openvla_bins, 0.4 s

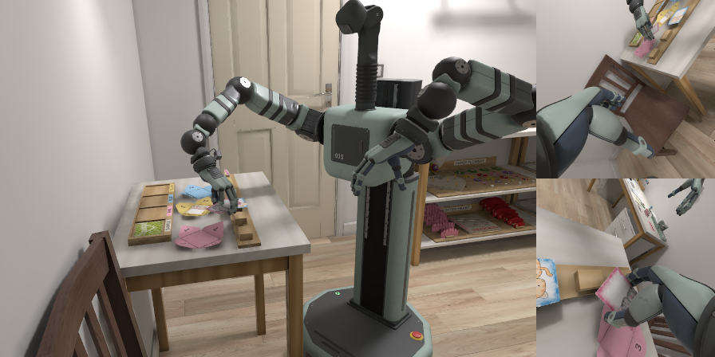R -124 81 1074, 2 95 31, 74 19 -64, 54, tips 13 6 104, 20 73 105, 5 72 105, -8 34 55. L 231 19 800, 4 95 32, 100 -5 3, 81, tips 13 10 103, 18 -89 104, 3 -89 105, -11 -90 102. Base. Camera 476, -3 -95 -31

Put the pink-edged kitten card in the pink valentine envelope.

112 132 116 131 219 157 162 128 128 128 128 128 128 128 128 128 128 128 128 128 128 128 128 128 128 255 128 128 128 128 128 128 128 128 128 128 128 128 128 128 128
